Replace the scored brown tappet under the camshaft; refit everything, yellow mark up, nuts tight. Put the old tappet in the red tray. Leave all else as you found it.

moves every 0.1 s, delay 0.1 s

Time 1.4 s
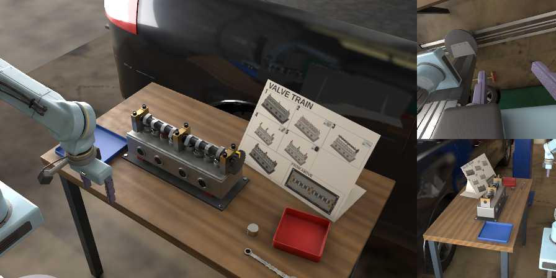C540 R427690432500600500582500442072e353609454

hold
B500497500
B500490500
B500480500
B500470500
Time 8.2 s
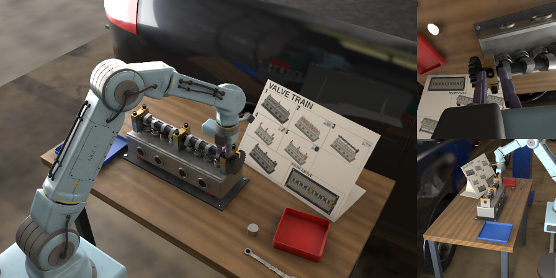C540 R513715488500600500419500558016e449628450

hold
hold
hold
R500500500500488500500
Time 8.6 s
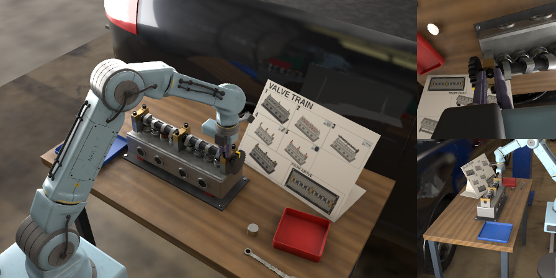C540 R513715488500600500419500558012e449628450

R501500501500466500500
R501500502499451500500
R501500502499448500500e512501488
R500500503499447500500
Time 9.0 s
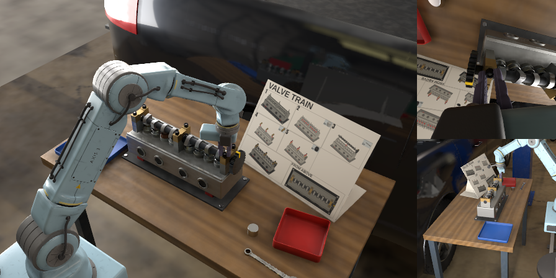C540 R513715489500600500400500509012e451628448

R500500502499447500500
R500500502499447500500
R499500502499447500500
R499500502499446500500
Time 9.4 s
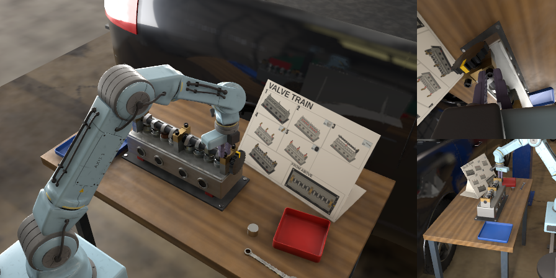C540 R512714490500600500424500435012e455628443

R499500502499447500500e510502488
R499500501500447500500
R499500501500447500500
R499500500500447500500
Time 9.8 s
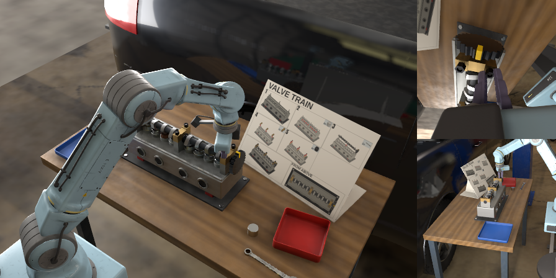C540 R511714490500600500495500400012e459628438

R499500500500447500500
R499500499500446500500
R499500499500447500500
R500500499500447500500e510503488
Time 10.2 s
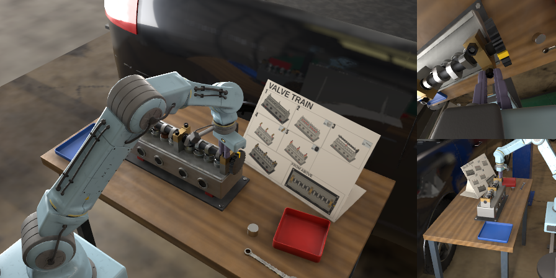C540 R510714490500600500575500434012e463629432

R500500499500446500500
R500500498500446500500
R501501499500447500500
R501501499500447500500e511506488
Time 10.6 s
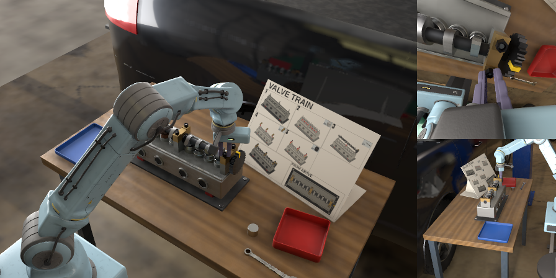C540 R510714489500600500600500498012e466630429

R501501499500446500500
R502501499500447500500
R502501499500447500500
R502501500500458500500
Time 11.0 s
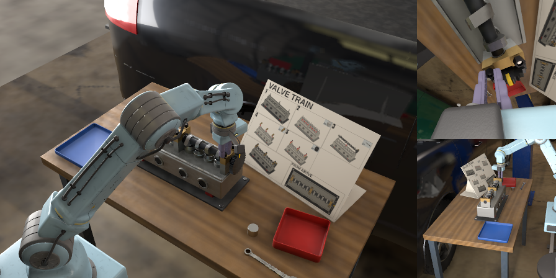C540 R510714488500600500571500571012e470632424

R501501500500480500500
hold
hold
R500501501500501500510
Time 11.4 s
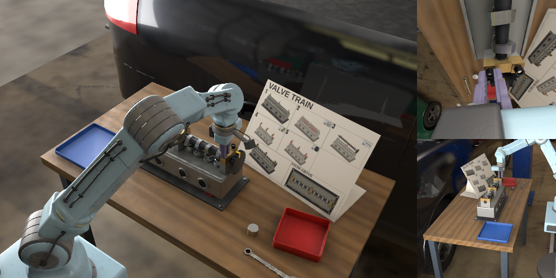C540 R511714487500600500549500587012e472633422

R500501501500500500509
hold
hold
R500501501500502500500
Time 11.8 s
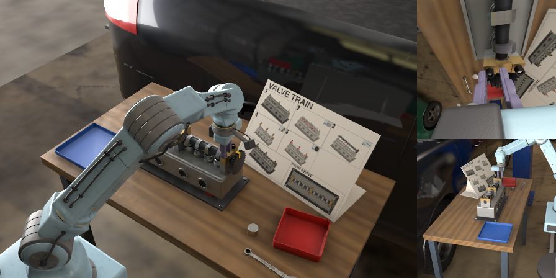C540 R511714487500600500548500588021e472633422

R499500499500507500500
R498500498500514500500e498498497
R496500499501530500500
R497500502501545500500
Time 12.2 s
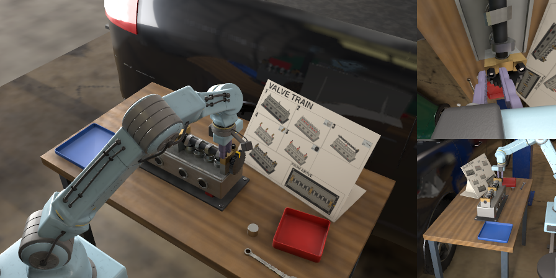C540 R510714487500600500562500578021e471633422

R497499504500551500500
R498500505500552500500
R499500505500552500500
R500500505500553500500
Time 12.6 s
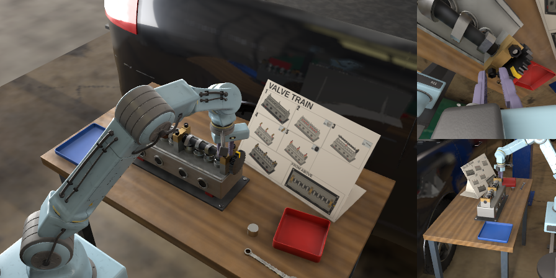C540 R509714488500600500599500514021e467630426

R501500504500554500500e493498511
R502500504500555500500e494499511
R503500504500555499500e493499512
R503500504500555499500
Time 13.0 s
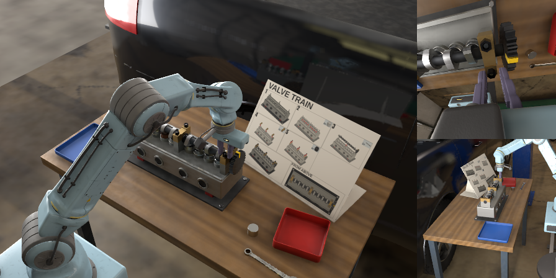C540 R510714491500600500570500429021e463629433

R504500503500555500500
R505500502501555500500
R505500501501556500500
R505499499500555500500
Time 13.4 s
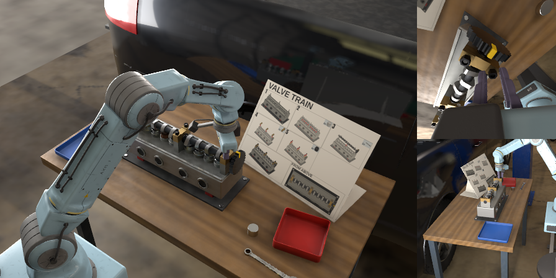C540 R512714491500600500494500400021e460629438

R505500499500555500500
R504500498500555500500e495500509
R503500496500556500500
R503501495500556500500
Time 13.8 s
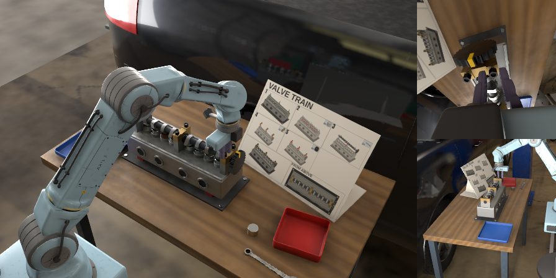C540 R513714491500600500429500429021e457629442

R502501496501555500500
R501500495501555500500
R500500495500556500500
R499500496500555500500e491499509
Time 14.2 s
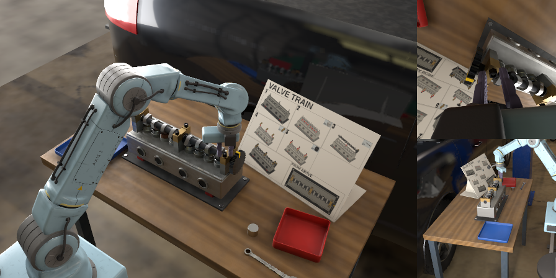C540 R514714488500600500401500516021e452628448

R498500496500555500500e491499508
R497500495500555500500e489499509
R496500498500543500500
R497500501500525500500
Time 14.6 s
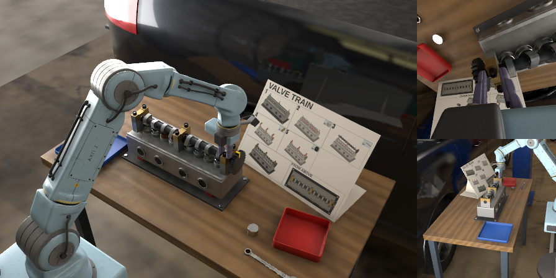C540 R513714487500600500435500576021e449628451

R498500502500512499500
hold
hold
R500500500500500500500
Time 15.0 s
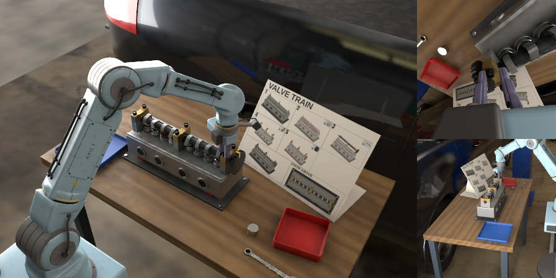C540 R512714487500600500449501586021e447628453

hold
R500500500500500500479
hold
hold
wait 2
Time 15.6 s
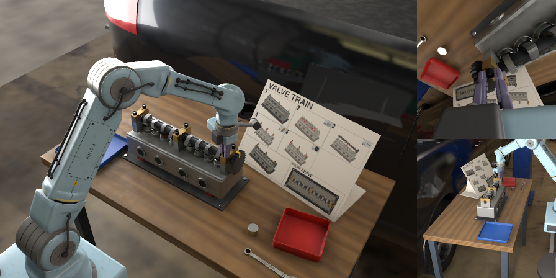C540 R512714488500600500449500586013e447628453

hold
R500500499500499500500
R501500500500482500500
R502500501500459500500
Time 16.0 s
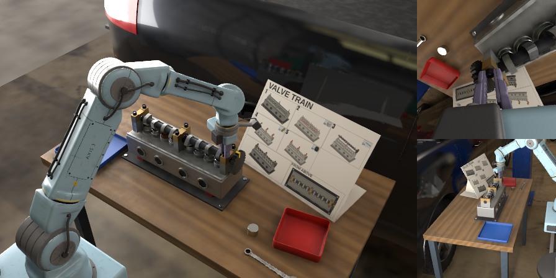C540 R512714488500600500449500586012e447628453

R502500501500447501500
R502500502500443501500
R501500502499442500500e512500486
R501500502499442500500
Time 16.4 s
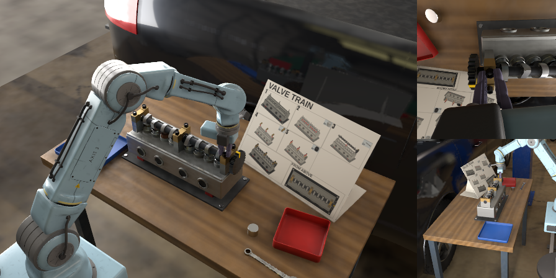C540 R513714489500600500402500520012e452628447

R500500502499442500500
R500500502499441500500
R500500501500442500500
R499500501500444500500
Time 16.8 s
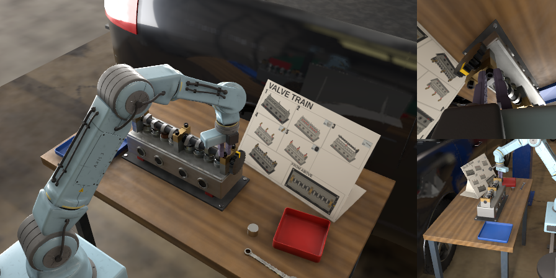C540 R513714490500600500416500446012e455628443

R499500501499445500500
R499500501499445500500e510501488
R499500500500445500500
R499500499500444500500
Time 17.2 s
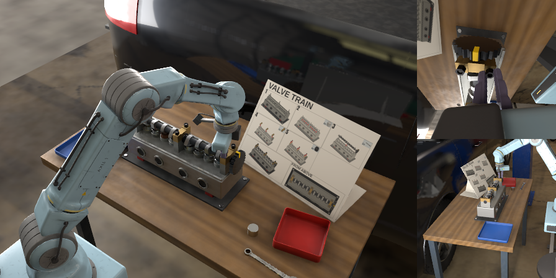C540 R511714490499600500494500400012e460628437

R499500499500445499500
R499500499500445499500
R499500498500445499500
R500500498500445500500e510504487
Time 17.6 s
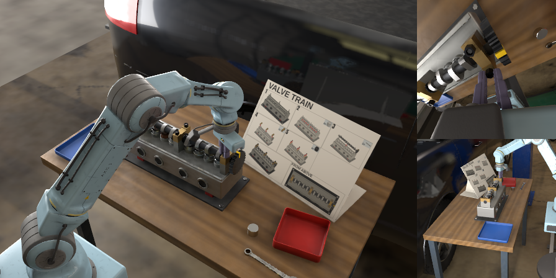C540 R510714490500600500569500428012e463629432

R500500498500445500500
R501500498500446500500
R501500498500448500500
R501500498500448500500
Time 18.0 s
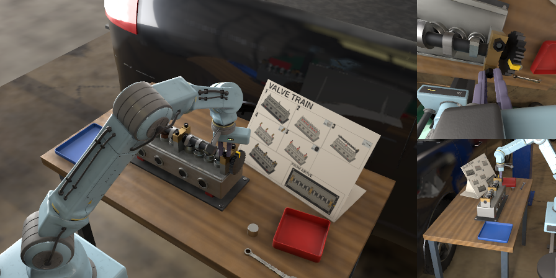C540 R510714489500600500600500491012e466630428

R502499498500448500500e511506487
R502499498500447500500
R502499498500447500500
R502499499500461500500
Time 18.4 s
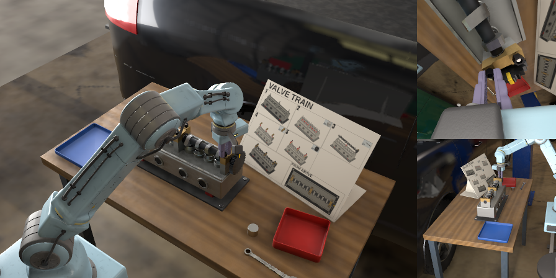C540 R510714488500600500569500572012e471633422

R501499500500483500500
hold
R500500500500500500500
R500500500500500500510
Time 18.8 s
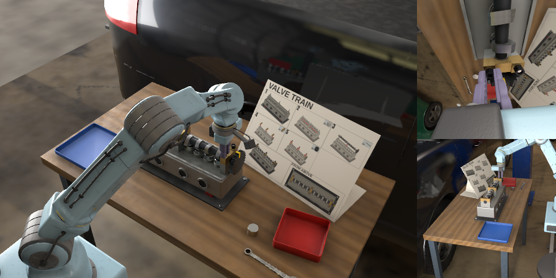C540 R511714487500600500549500587012e472633422

R500500500500500500509
hold
hold
hold
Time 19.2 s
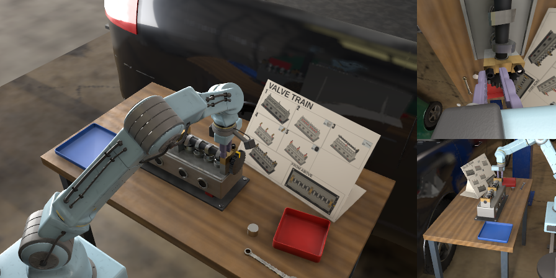C540 R511714487500600500549500587021e472633422

R499500499500504500500
R498500498500509500500
R497500499500523500500
R497500501501540500500
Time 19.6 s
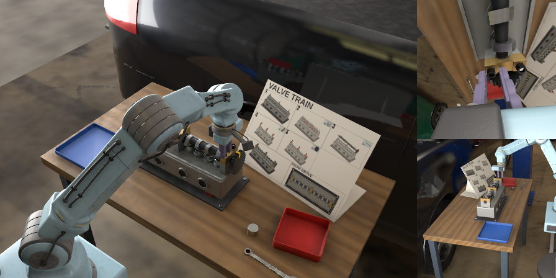C540 R510714487500600500558500582021e471633422

R497500503501550500500e492495508
R497499504500552500500
R499500505500552500500
R499500506500553500500
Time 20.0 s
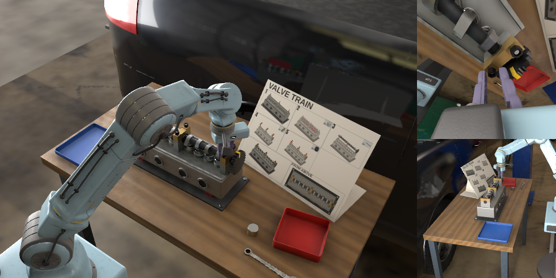C540 R509714488500600500599500512021e467630427

R500500505500554500500
R501500505500554500500e493498511
R503500504500554500500e494499511
R504500503500555500500e493499512
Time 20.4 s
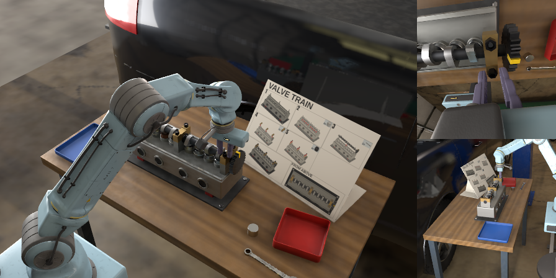C540 R509714490500600500583500444021e464629431

R504500503500556499500e493499513
R504500502500556500500
R505500501500555500500
R505500500500555500500
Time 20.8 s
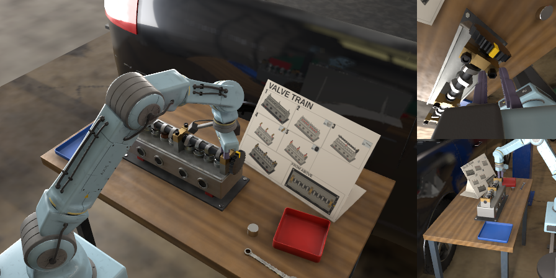C540 R511714491500600500513500401021e461629436

R505499500500555500500
R504500498500555500500
R504500497500555500500
R503500497500555499500e494499507
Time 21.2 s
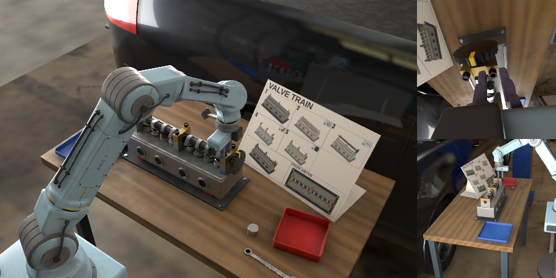C540 R513714491500600500435500424021e457629442

R502500496501556499500
R501501495501556500500
R500500495500555500500
R500500495500556500500
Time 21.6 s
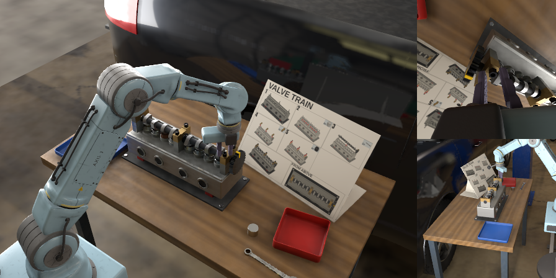C540 R514714489500600500400500508021e453628447

R498500495501555500500
R497500496501555500500
R497500498500548500500
R497500500500533500500
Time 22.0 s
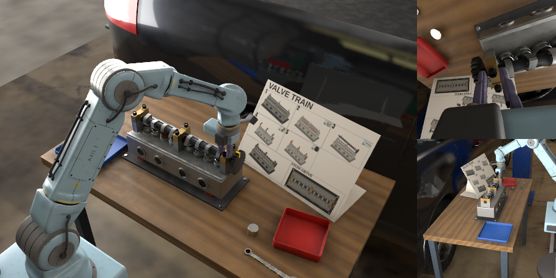C540 R513714487500600500430500572021e449628450

R497500501500517500500
hold
R500500501500501500500
hold
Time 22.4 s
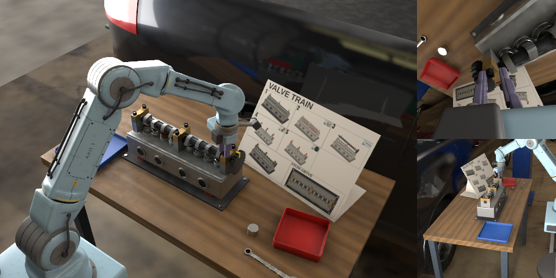C540 R512714487500600500449500586021e447628453

R500500500
R500500500500500500479
hold
hold
hold
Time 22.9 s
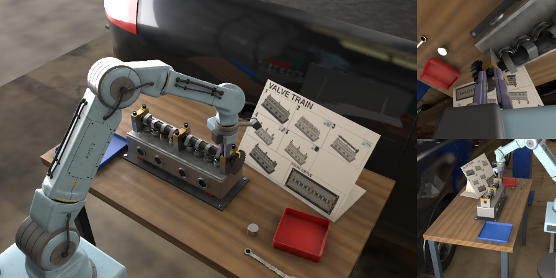C540 R512714488500600500449500586013e447628453

hold
hold
R500500500500491500500e504499495
R501500501500468500500
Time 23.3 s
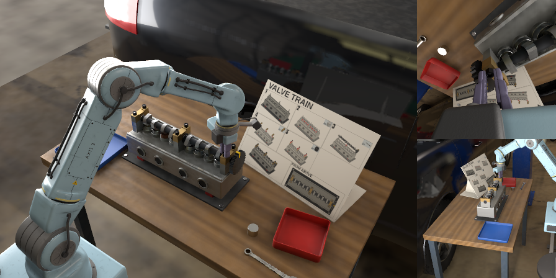C540 R512714488500600500448500585012e447628453

R502500501500449500500
R502500502500444500500
R501500502499443500500
R501500502499442500500
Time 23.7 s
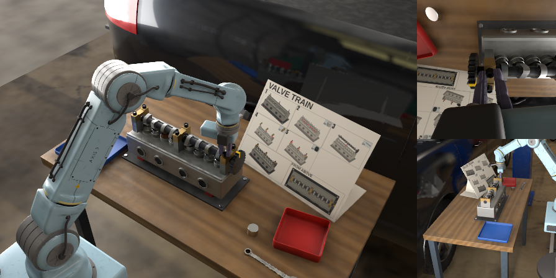C540 R513714489500600500402500518012e452627447

R500500502499442500500e512501487
R500500502499442500500
R500500502500442500500
R499500501500444500500
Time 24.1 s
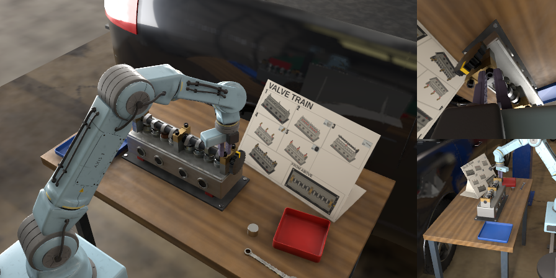C540 R513714490500600500417500445012e455628443

R499500501499445500500
R499500501499445499500
R499500500500445500500
R499500500500445500500e510502487
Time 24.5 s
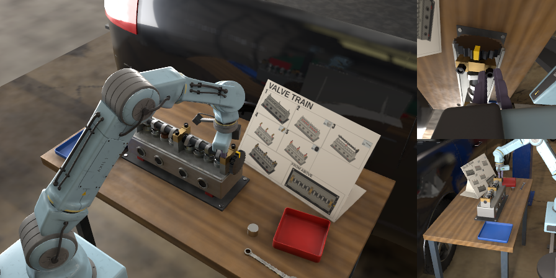C540 R511714490499600500496500400012e459628438

R499500499500445499500
R499500499500444499500
R499500498500445499500
R500500498500446500500
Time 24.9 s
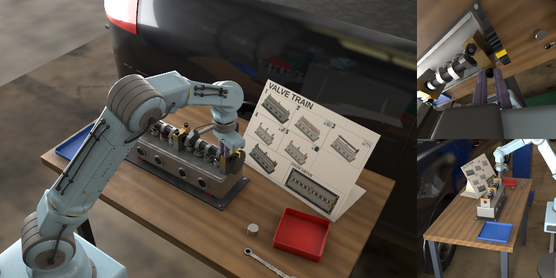C540 R510714490500600500571500430012e463629432

R500500498500446500500e510504487
R501500497500445499500
R501500497500447499500
R502500497500447500500
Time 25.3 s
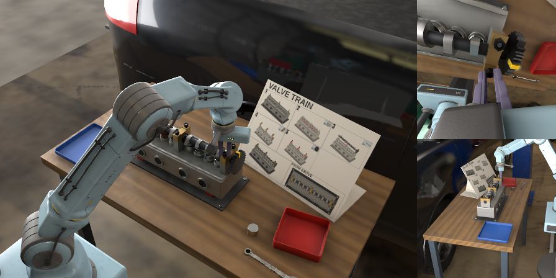C540 R510714489500600500600500503012e466630427

R502500497500447500500
R502500498500447500500e511506488
R503500498500448500500
R503500498500454500500
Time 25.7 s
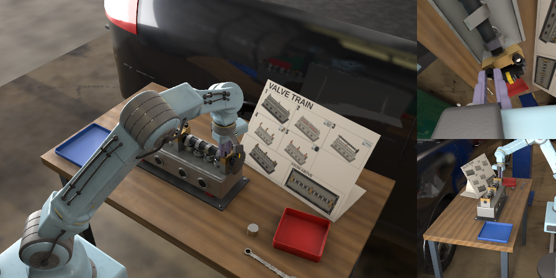C540 R510713488500600500574500567012e470632424

R502500499500474500500
hold
hold
R501500500500501500510
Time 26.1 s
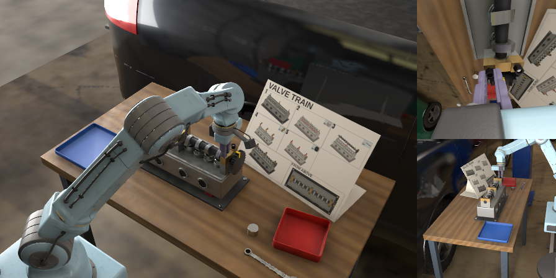C540 R511713487500600500548500587012e472633421

R501500500500501500509
R500500500
hold
hold
R499500499500504500500
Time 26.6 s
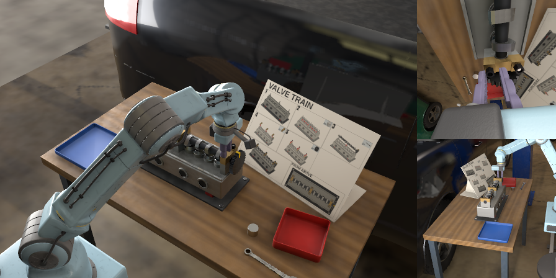C540 R511713487500600500549500587021e472633421

R498500498500510500500
R496500499500525500500
R496500502500542500500e492495507
R497500504500550500500e492495509
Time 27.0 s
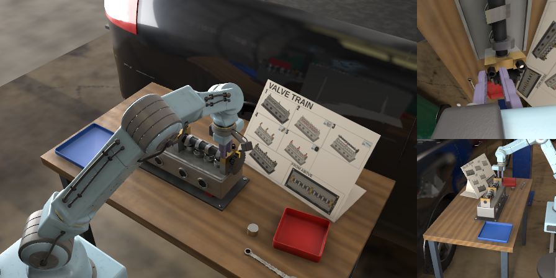C540 R510713487500600500571500571021e469631423

R498500504500553500500e491495511
R499500505500553500500e490495512
R499500505500553500500e491496513
R500500505500553500500e491497513
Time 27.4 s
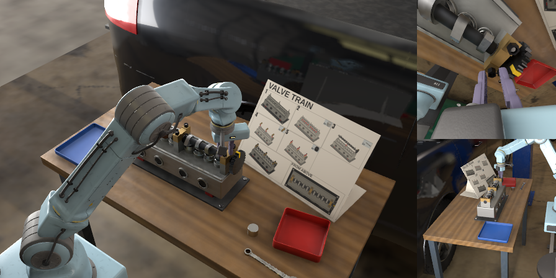C540 R509714489500600500600500500021e466629428

R501500505500555499500e492498513
R503500505500555500500
R504500503500555500500
R504500502500556500500
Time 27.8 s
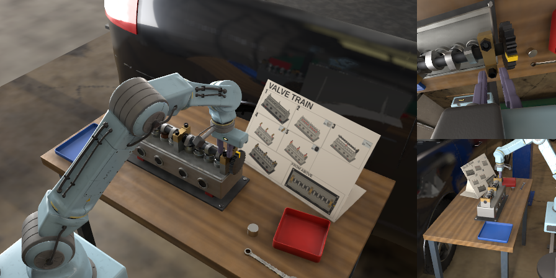C540 R510714491500600500575500434021e463629432

R504500502500555500500
R505500501500554500500
R505500500500555500500
R505499499500555500500
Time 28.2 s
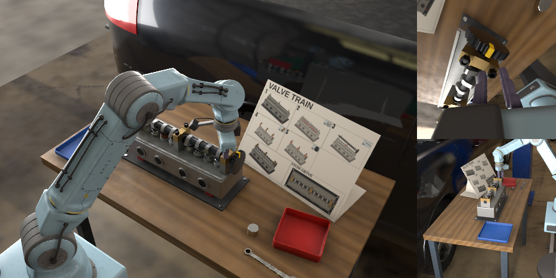C540 R512714491500600500491500400021e459628439

R504500499500555500500e494500508
R503501498500555499500e494499507
R503500496500555499500
R503500495501556500500
